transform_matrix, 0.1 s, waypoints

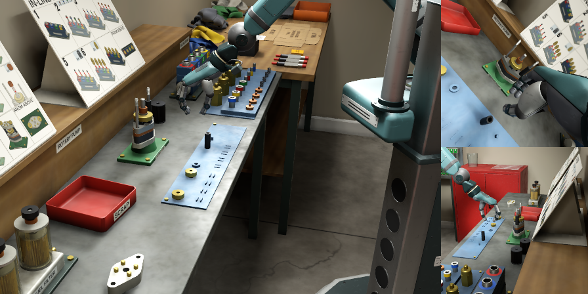R 247 577 920, 2 2 -100, 32 95 2, 28, tips 15 25 124, 21 68 125, 4 69 125. Base. Camera -1128 938 1472, 86 -28 -42, -29 -96 3
matrix: -0.947 0.321 0.015 0.247 0.322 0.947 0.020 0.577 -0.008 0.024 -1.000 0.920; gripper: 0.028; thumb: 0.015 0.025 0.124; index: 0.021 0.068 0.125; middle: 0.004 0.069 0.125
base: 0.000 0.000 0.000

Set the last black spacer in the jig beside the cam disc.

matrix: -0.946 0.324 0.008 0.237 0.324 0.946 0.009 0.548 -0.005 0.012 -1.000 0.881; thumb: 0.015 0.026 0.124; middle: 0.004 0.068 0.125
base: 0.001 0.000 0.000
